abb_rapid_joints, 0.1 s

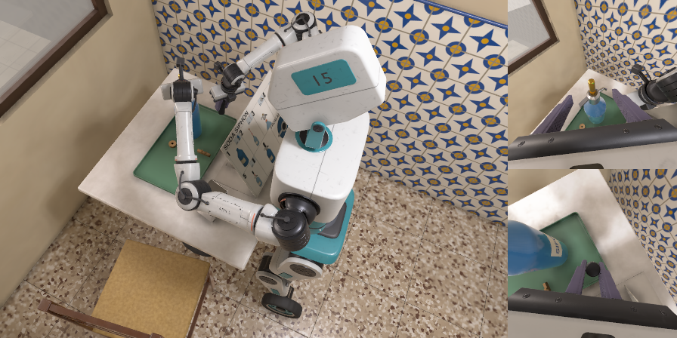R joints 97 58 -117 110 -112 67 100, 486 -322 116, 27 -13 -96, -65 -75 -8, 28. L joints 73 -4 -52 77 -126 75 9, 572 -186 348, 39 -62 -68, -83 -55 3, 97. Torso joints 383. Base. Camera 46 629 1403, 14 -48 -87, -94 -34 4
T_ROB_R: MoveAbsJ [97.0,58.3,-116.5,109.9,-111.7,66.6,99.9], vmax, fine, tool0;
T_ROB_R: g_MoveTo 27.8;
T_ROB_L: MoveAbsJ [72.6,-3.6,-51.7,76.5,-126.0,74.5,9.0], vmax, fine, tool0;
T_ROB_L: g_MoveTo 96.6;
Set_torso [382.5];
Set_base [0.0,0.0,0.0];

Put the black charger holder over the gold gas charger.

T_ROB_R: MoveAbsJ [102.3,59.4,-117.4,109.4,-106.1,66.2,86.9], vmax, fine, tool0;
T_ROB_R: g_MoveTo 0.1;
T_ROB_L: MoveAbsJ [64.4,0.7,-52.0,79.1,-124.2,66.4,0.7], vmax, fine, tool0;
T_ROB_L: g_MoveTo 127.6;
